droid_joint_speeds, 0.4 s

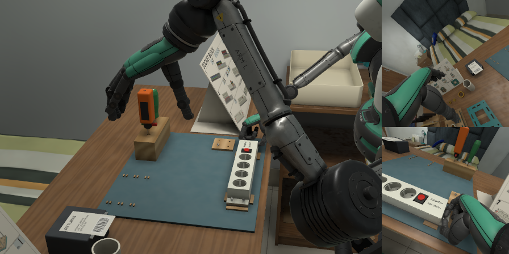R joints 62 98 -98 113 105 -9 0, 378 -368 25, 4 38 -92, 100 0 4, 0, tips 17 35 107, 19 54 108, 7 43 69, -10 41 61, -21 40 55. L joints 93 57 -43 98 72 -105 31, 496 299 462, 0 -1 -100, -100 0 0, 96, tips 15 12 123, 21 -106 124, 4 -106 125, -13 -107 122, -28 -104 102. Torso joints 299. Base. Camera 286 948 775, 20 -87 -45, -98 -20 -3

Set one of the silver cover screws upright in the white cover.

[0.93, 0.04, -0.94, -0.18, 1.77, -0.19, -1.76, 1.00, 0.000, 0.003, 0.000, 0.000, 0.000, 0.000, 0.000, 0.001, -0.003, 0.000, 0.001, -0.003, 0.000, 0.000, 0.000, 0.00, 0.00, 0.00, 0.00, 0.00, 0.00, 0.00, 0.00, 0.000, 0.000, 0.000, 0.000, 0.000, 0.000, 0.000, 0.000, 0.000, 0.000, 0.000, 0.000, 0.000, 0.000, 0.000, 0.000, 0.000, 0.000, 0.000]
